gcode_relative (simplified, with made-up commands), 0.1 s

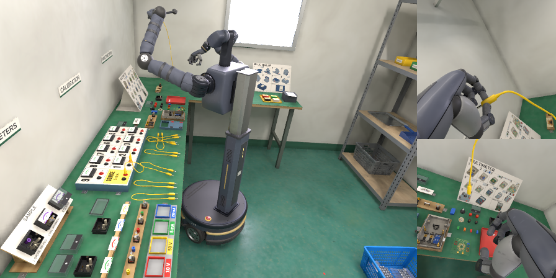R 471 -249 376, -8 19 -98, 93 38 0, 14, tips 17 27 106, 17 67 107, 6 44 74, -10 40 66, -21 39 60. L 591 41 679, 49 -44 -76, -72 29 -63, 0, tips 18 -37 105, 19 -56 107, 7 -45 63, -11 -43 56, -22 -42 51. Base. Camera -810 1409 902, 48 -73 -49, -81 -59 9

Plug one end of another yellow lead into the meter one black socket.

T1 G91 G1 X0.5 Y0.3 Z-0.4 A0.0 B0.0 C0.0 S13.6
T2 G91 G1 X0.1 Y0.9 Z-0.1
M100 (base) 0.0 0.0 2.1
